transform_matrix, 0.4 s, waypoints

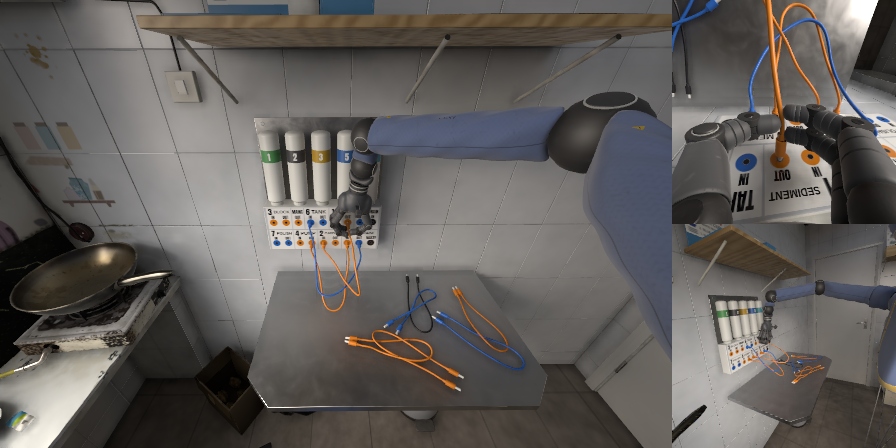R 885 65 288, 10 17 -98, -15 98 16, 2, tips 0 -15 159, 15 8 161, -15 11 160. Base. Head 7 31. Camera 147 8 773, 85 11 -52, 13 -99 0
matrix: -0.985 -0.146 0.096 0.885 -0.128 0.977 0.172 0.065 -0.119 0.157 -0.980 0.288; gripper: 0.002; thumb: 0.000 -0.015 0.159; index: 0.015 0.008 0.161; middle: -0.015 0.011 0.160
base: 0.000 0.000 0.000
head: 0.130 0.537

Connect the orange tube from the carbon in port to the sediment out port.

matrix: -0.985 -0.145 0.096 0.889 -0.127 0.977 0.172 0.065 -0.119 0.157 -0.980 0.291; gripper: 0.000; thumb: 0.000 -0.011 0.157; index: 0.015 0.004 0.159; middle: -0.015 0.008 0.159
head: 0.129 0.538
